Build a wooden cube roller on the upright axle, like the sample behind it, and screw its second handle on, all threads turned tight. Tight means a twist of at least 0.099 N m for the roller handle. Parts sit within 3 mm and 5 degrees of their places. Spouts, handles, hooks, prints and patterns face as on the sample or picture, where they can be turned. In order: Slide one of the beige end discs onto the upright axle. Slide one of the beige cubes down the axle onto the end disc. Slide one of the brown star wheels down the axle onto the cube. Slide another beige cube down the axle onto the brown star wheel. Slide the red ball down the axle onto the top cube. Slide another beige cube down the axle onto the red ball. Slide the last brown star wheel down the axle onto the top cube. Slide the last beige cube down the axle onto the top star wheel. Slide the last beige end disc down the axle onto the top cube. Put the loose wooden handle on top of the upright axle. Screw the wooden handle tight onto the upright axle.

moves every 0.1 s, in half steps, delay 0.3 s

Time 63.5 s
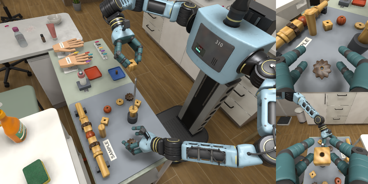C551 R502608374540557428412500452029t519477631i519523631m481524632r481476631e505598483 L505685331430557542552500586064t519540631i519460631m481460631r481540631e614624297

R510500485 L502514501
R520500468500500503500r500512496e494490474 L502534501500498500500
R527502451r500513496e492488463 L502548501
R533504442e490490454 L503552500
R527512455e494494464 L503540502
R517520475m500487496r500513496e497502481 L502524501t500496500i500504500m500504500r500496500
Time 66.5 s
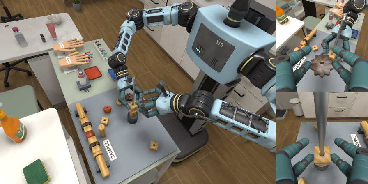C551 R505666367539557428412500452050t519467631i519533631m481526629r481475629e507620480 L517628348431558543553500585041t519529631i519471631m481469631r481531632e624597292

R415512489500544500500m500505501r500495501 L493452534502486501500r500493498
R422518465502546501500 L497476515r500492498
R433526449502548501500 L500492503502498501500m500508499
R439532440499548502500
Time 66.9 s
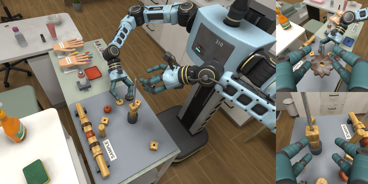C551 R490667376528557423406500466050t519467631i519533631m481531630r481469630e508619486 L518612359426558535544501590041t519529631i519471631m481469631r481531632e618589294

R448544434499550502500e485496438
R455554432499548502500e483490423 Lm500509498r500492498
R465558439499542502500
R475554448499534502500
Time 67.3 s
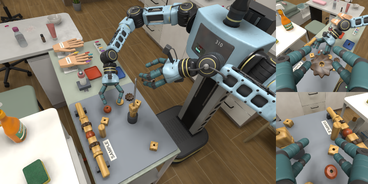C551 R477673366503558418400500496050t519467631i519533631m481533631r481467631e506620478 L517610360426557534542500591041t519529631i519471631m481469631r481530631e618588294

R486536468499522502500 Lm500509498r500491499
R494518484 Lm500509498
Lr500490499
Lm500510498
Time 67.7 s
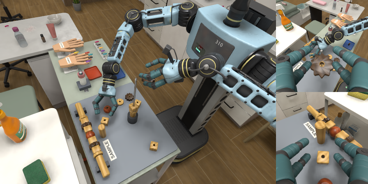C551 R471682357486557419401500517050t519467631i519533631m481533631r481467631e504618467 L517610360426557534542500591041t519529631i519471631m481470631r481531631e618588294

hold
Lr500489498
R504504501 L495498504
R506522502 L479500510
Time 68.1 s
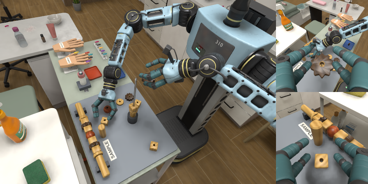C551 R470683357485557419402500519050t519467631i519533631m481533631r481467631e504617465 L517610360426557534542500591041t519529631i519471631m481470631r481531631e618588294

R506540502 L460500519
R505552503 L446502525r500488498
R503548502 L444504527m500511498
R503532502 L459512520500500500500
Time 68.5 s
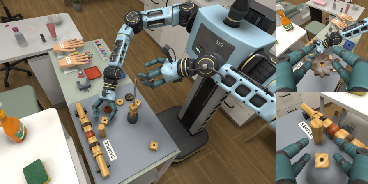C551 R471686357485557420402500519050t519467631i519533631m481533631r481467631e504620465 L514610361426557534542500591041t519529631i519471631m481470631r481531631e614588295

Rt500509500i500491500m500491500r500509500 L479518512
Rt500506499i500491499m500491499r500509499 L494522505r500488497
R504498501t500502500i500498500m500498500r500502500 L500532503r500487497
Rt500504500i500495500m500495500r500505500 L502552501e497518498
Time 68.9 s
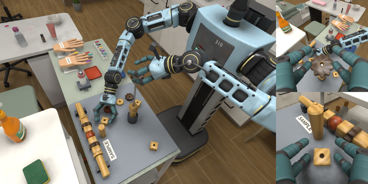C551 R471693357485557419402500518043t519471631i519530631m481530631r481470631e506626464 L506613365426558534542500591041t519529631i519471631m481470631r481530631e606587297

L502578501m500512498e499524494
R502496501 L502600501
R502484501500498500500t500505499i500491498m500491498r500509498 L503616500
R501462506500494500500t500515494i500475490m500474490r500526490 L504624501m500513498r500487497
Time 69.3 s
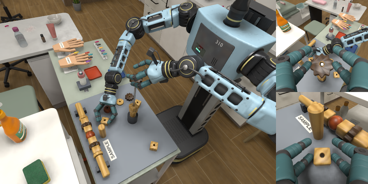C551 R471693357485557419402500519034t519475631i519525631m481525631r481475631e506626464 L506620365426557534542500591041t519529631i519471631m481470631r481530631e605590297

R500436514502486501500t500524489i500465481m500462480r500538480 L504628501
R499406529503474500500t500497502i500507502m500499500r500501500 L505626503
R503384541502464501500 L505616503e492564504
R510368546500458500500m500499501r500501501 L503594502r500487497e494552505
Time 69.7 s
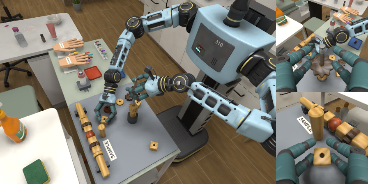C551 R471688358487558419401500516000t519490626i519504624m481523631r481477631e506625466 L506641365426557535542500591041t519529631i519471631m481470631r481530631e604600296

R516364543500456500500i500510503 L503566502m500514497e494534505
R523364540501458498500m500497500r500503500 L503540500r500486497
R531364536501460498500t500499500m500496500e494452523
R538366534500462500500m500496499r500504499e495450518 Lm500515497
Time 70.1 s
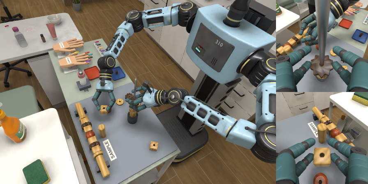C551 R472668365504559419400499494026t519479631i519521630m481525632r481475632e505619475 L506658365426557535542500591041t519529631i519471631m481469631r481530631e603610297

R545368529500464500500m500495499 Lt500510500i500490500m500505499r500496499
R553370525500468500500r500505499 Lt500512500i500489500m500501499r500500499
R561372521498470499500 L511500498i500490500m500500499r500501499
R569376517498474499500m500495498 L530498489t500504500m500498499r500502500
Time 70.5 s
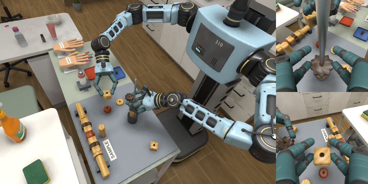C551 R478646370521559422404499473028t519478631i519522631m481524632r481475632e505611480 L506661365426557534542500591045t519531631i519470631m481469631r481530631e603611297

R577380512500478497500m500494498r500506498e498458506 L554502475m500497500r500504500
R585386508500482497500e500458503 L577508456500500497500m500496500r500505500
R584396502498484499500e500462500 L587520439497500493500m500493500r500506500
R574416498498488499500m500494498r500507498e501470498 L581536422494498488500r500506500
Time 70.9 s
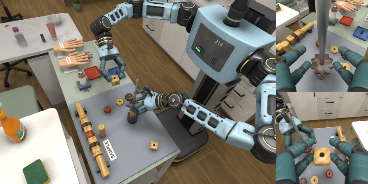C551 R490623374534559426409499458028t519478631i519522631m481524631r481476632e505605482 L511661362426557534542500591064t519540631i519460631m481467631r481534631e607611296

R557440498m500493498 L566552412494494484500m500495500
R533468499 L551564406494488481500
R514486500r500508498 L540570404494482481500t500495500i500505500m500505500r500495500
L535572405493476483500
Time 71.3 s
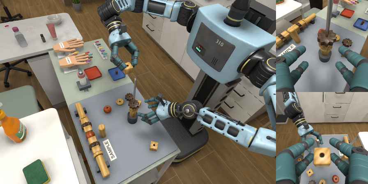C551 R501610374538558428412499452028t519478631i519522631m481524631r481476631e505599483 L523666351428562532541500591064t519540631i519460631m481461631r481539631e623608292

R503498502m500492498 L533568411494474484500t500495500i500505500e526504501
L527556426495474487500m500503500r500497500
Rr500509498 L519540448497480490500t500490499i500515498m500515498r500485498
Rm500491498 L512524472t500497500i500505500m500505500r500495500
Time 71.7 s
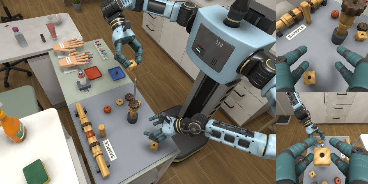C551 R503608374539558428412500452028t519478631i519522631m481524631r481476631e505598483 L530680333432571520528499596054t519535631i519464631m481465631r481535631e630609292

Lt500501500i500499500m500498500r500501500
Rr500509498 L503500500498498499500r500506501
Rr500510498 L502498501m500495501
Rm500490498
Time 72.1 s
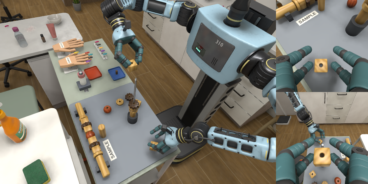C551 R503608374539558428412500452028t519478631i519522631m481524631r481476631e505598483 L532684327433573515521500598044t519531631i519471631m481472630r481529630e632610292

hold
R509498487
R517500468498498499500
R526502452m500489497r500511497
R531506446
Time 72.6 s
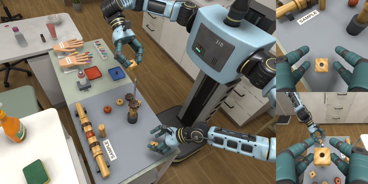C551 R503608374539558428412500452028t519478631i519522631m481524631r481476631e505598482 L532684327433573514521500598050t519534631i519467631m481467631r481533631e632610292

R525512457
R516518477
R506528495m500488497
R502536501r500512497
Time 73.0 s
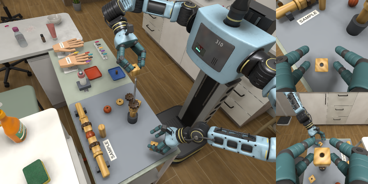C551 R507609365540557429413500451028t519478631i519522631m481524631r481476631e503598476 L532684327433573514521500598050t519534631i519467631m481466631r481533631e632610292

R500560503
R500588503
R502614501r500512496e501542508
R503626502m500487496r500513496
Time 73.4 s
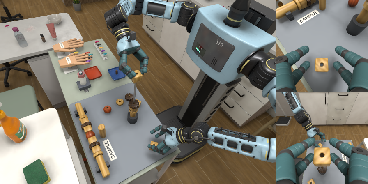C551 R508614363540557428413500451028t519478631i519522631m481524631r481476631e503601476 L532684327433573514521500598050t519534631i519467631m481466631r481533631e632610292

R502630504
R502628504
R500614503
R502590501r500513496
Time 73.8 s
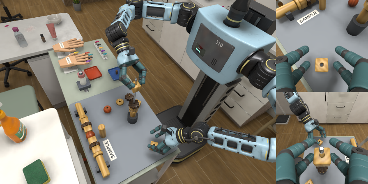C551 R508633363540557428413500451028t519478631i519522631m481524631r481477631e504609477 L532684327433573514521500598050t519534631i519467631m481466631r481533631e632610292

R502558501m500486496
hold
R503510502r500514496
Rt500496500i500504500m500490496r500510496
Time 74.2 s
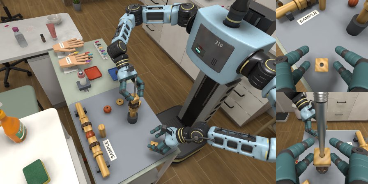C551 R507652363540557428413500451028t519478631i519522631m481524631r481477631e505616477 L532684327433573514521500598050t519534631i519467631m481466631r481533631e632610292

R500500503t500489500i500511500m500498497r500502497
R499500504t500497500i500504500m500493497r500507497
R492498519t500489500i500512500m500505499r500495499
R481498538m500507500r500492500e504490525
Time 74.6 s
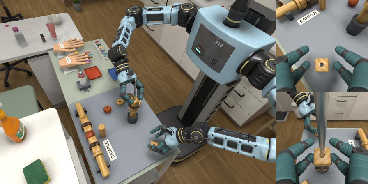C551 R508654364540557428413500451036t519473631i519526631m481524631r481476631e505617477 L532684327433573514521500598050t519534631i519467631m481466631r481533631e632610292

R460504565500502500500i500508500m500509500r500490500
R441512581498506499500m500509501r500491501
R422534573497516498500m500507501r500493501
R413556551494524498500m500505501
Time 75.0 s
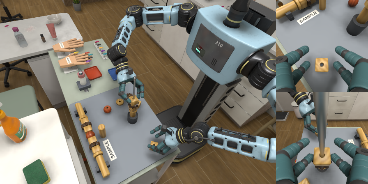C551 R506654367540557428413500451055t519464631i519535631m481528630r481471630e506616481 L532684327433573514521500598050t519534631i519467631m481466631r481533631e632610292

R409578522494532498500
R414590501497538498500
R419596487500542500500
R425598484503542502500e500532468
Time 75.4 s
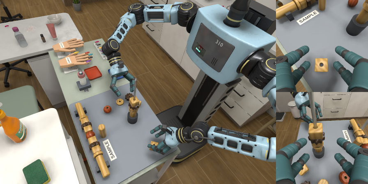C551 R490662378532554422407500462058t519463631i519537631m481536631r481463631e509619488 L532684327433573514521500598050t519534631i519467631m481466631r481533631e632610292

R437586485506538502500
R452568491508530503500
R471542497506520502500
R487520498
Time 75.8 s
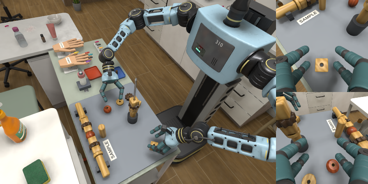C551 R478677376516555418402501481058t519463631i519537631m481537631r481463631e509626483 L532684327433573514521500598050t519534631i519467631m481466631r481533631e632610292

hold
hold
hold
hold
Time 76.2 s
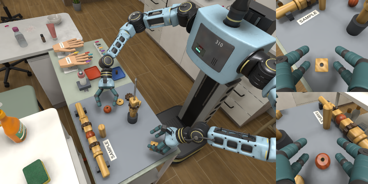C551 R472684375507557418400501492058t519463631i519537631m481537631r481463631e509627481 L532684327433573514521500598050t519534631i519467631m481466631r481533631e632610292

hold
R502518501
R500536503
R500550503500502503500
R500550503
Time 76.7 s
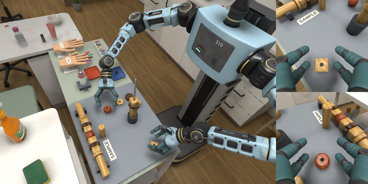C551 R472685375506557418400500493058t519463631i519537631m481537631r481463631e509627481 L532684327433573514521500598050t519534631i519467631m481466631r481533631e632610292

R502536501
R502520501500500500500
R502506501
hold
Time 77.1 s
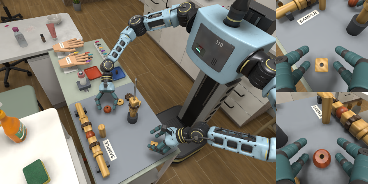C551 R472693375505557418400499493058t519463631i519537631m481537631r481463631e510632479 L532684327433573514521500598050t519534631i519467631m481466631r481533631e632610292

hold
Rt500506500i500494500m500494500r500506500
Rt500503500i500495500m500495500r500505500
Rt500514498i500478496m500478496r500522496
Rt500505500i500495500m500495500r500505500
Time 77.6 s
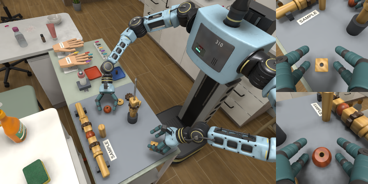C551 R472694375505557418400500493057t519464631i519537631m481536631r481464631e511632478 L532684327433573514521500598050t519534631i519467631m481466631r481533631e632610292

Rt500505500i500496500m500496500r500500501
Rt500505499i500493499m500489498r500511498
Rt500517495i500474491m500471490r500529490
Rt500526489i500462480m500459479r500542479
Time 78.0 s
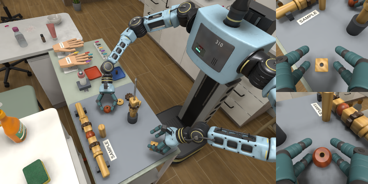C551 R472694375505557418400500493037t519472631i519526630m481529631r481471631e511632478 L532684327433573514521500598050t519534631i519467631m481466631r481533631e632610292

Rt500496502i500508502m500499500r500502500
Rm500499500
Ri500523509m500498500r500502501
R502496501
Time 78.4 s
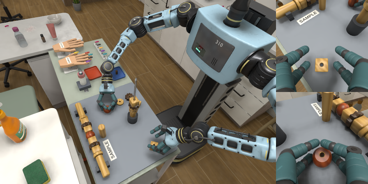C551 R472694375505557418400500493000t519489626i519503622m481527631r481473631e511632478 L532684327433573514521500598050t519534631i519467631m481466631r481533631e632610292

R502490501m500496500r500505500
R505470503m500495500
R509446504m500494500r500505499
R520416509r500506499e488448535
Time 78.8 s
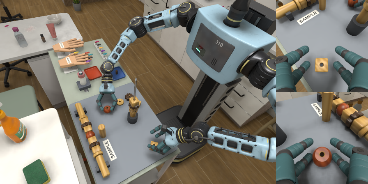C551 R472693375505557418400500493033t519475631i519525631m481528631r481472632e510632478 L532684327433573514521500598050t519534631i519467631m481466631r481533631e632610292

R535394512500498500500m500493499e490434546
R545380517r500507499e494428554
R553374518498496499500m500492498r500507498e499430553
R555374519
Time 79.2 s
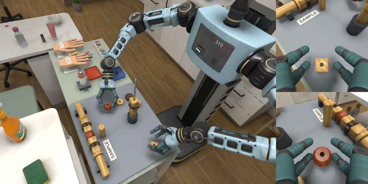C551 R475682376505557418400499493034t519475631i519525631m481528632r481472632e509625484 L532684327433573514521500598050t519534631i519467631m481466631r481533631e632610292

R556374517r500508498
R556374515m500491498
R557374513r500509498
R559374510m500491497
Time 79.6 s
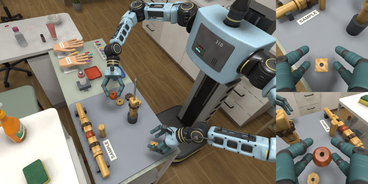C551 R484661379506557418400499492034t519475631i519525631m481528632r481472631e510613494 L532684327433573514521500598050t519534631i519467631m481466631r481533631e632610292

R559374507500500500500m500490497r500510498
R558374504500502500500e510456517
R559374502500504500500e508452510
R561376494500506500500m500489498r500511498
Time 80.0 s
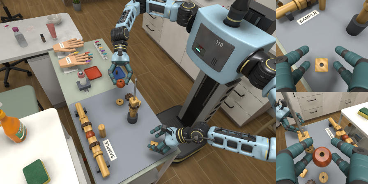C551 R493639381506557418400499492034t519475631i519525631m481527631r481472631e512605499 L532684327433573514521500598050t519534631i519467631m481466631r481533631e632610292

R560382488500510500500m500489497r500511497
R551402479500512500500r500512497
R539426476500512500500m500488497
R523456482498510499500r500512497
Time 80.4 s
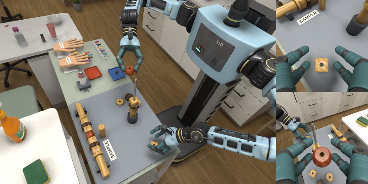C551 R503619380503557418400499496034t519475631i519525631m481527631r481472631e513597500 L532684327433573514521500598050t519534631i519467631m481466631r481533631e632610292

hold
Rm500487497r500513497
hold
Rm500486497
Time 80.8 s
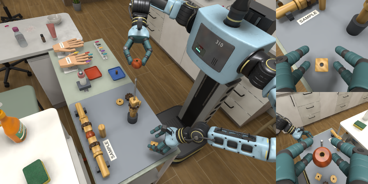C551 R507609377498557418400500503034t519475631i519525631m481527631r481473631e511593497 L532684327433573514521500598050t519534631i519467631m481466631r481533631e632610292

Rr500514497
R502500490 L502510501
R502502472m500485497 L499528502
R503502451502498501500 L497546500
R500502437m500485496r500515496 L497554500
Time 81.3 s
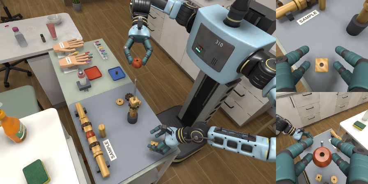C551 R507609377498557418400500503034t519475631i519525631m481527631r481473631e511593497 L532684327433573514521500598050t519534631i519467631m481466631r481533631e632610292

R500506437m500484496 L500546500
R503512451500500500500 L502528501
R503516471r500516496 L503512502t500489500i500511500m500511500r500490500
R502520490 Lt500492499i500513498m500513498r500488498
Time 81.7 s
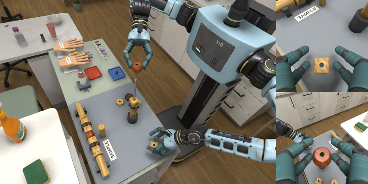C551 R507610367498558418400500502034t519475631i519525631m481527632r481473631e507591487 L531692327433573514521500598051t519534631i519467631m481466631r481533631e629614293

R501532498m500483495e498506499 Lt500497500i500504500m500504500r500496500
R500550503r500517496e499510504 Lt500497500i500503500m500503500r500497500
R500574503r500517495 L500496500t500487497i500519494m500520494r500480494
R500600503m500482495 L502494501t500474490i500537482m500538481r500463482
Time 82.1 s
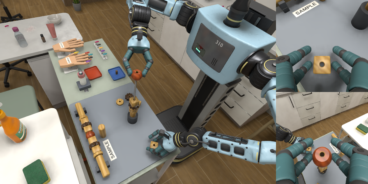C551 R507613363498558418400500502034t519475631i519525631m481527632r481473631e506592484 L531694327433573514521500598034t519526630i519476630m481475631r481525630e629615293

R502616501 L502480501t500472486i500541475m500544473r500457474
R503624502r500518495 L502458501500502500500t500509504i500486505m500501500r500499501
R505612503 L499428504502508501500m500500501
R504592505m500481494e498536496 L497398508500520503500t500513505r500499501e516440494
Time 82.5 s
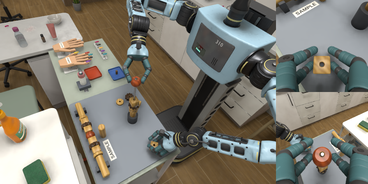C551 R507626363498558418400500502034t519475631i519525631m481527631r481473631e506597485 L531693327433573514521500598000t519509625i519497623m481477631r481523630e629614293

R502562504e498520496 L494376513500532503500
R502534501r500519495 L489366519500540503500
L484364526500544503500m500504499r500496499
R502504501m500480494 L479364534502548504500
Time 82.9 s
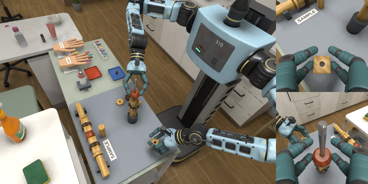C551 R507646363498558418400500502034t519475631i519525631m481527631r481473631e505604484 L531678328434573520530500595027t519522631i519479631m481475632r481525632e632606292

R500502503t500488500i500512500m500492497r500507497 L475364539502548504500
R499502504m500495497r500505498 L471366545502548501500m500505499r500495499
R500502517m500495497r500504498 L466370552502546501500
R501502537t500493500i500508500m500500499r500499499 L463374557502542501500e432458506
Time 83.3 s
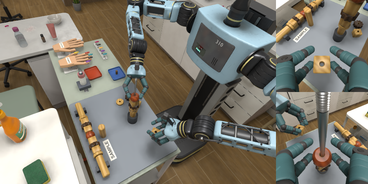C551 R507647363498557418400499502034t519475631i519525631m481527631r481473631e505604484 L528658332440572535550501586029t519523631i519478631m481475632r481524632e632599292

R500514563498496499500m500502500r500497500 L459378562500540500500m500506498r500494498
R496538585496488499500m500504500r500495500 L457380565500538500500
R493562597493484500500m500509501r500491501 L454384570498534499500
R490582595493484500500m500510501r500490501 L451390573498530499500m500507498
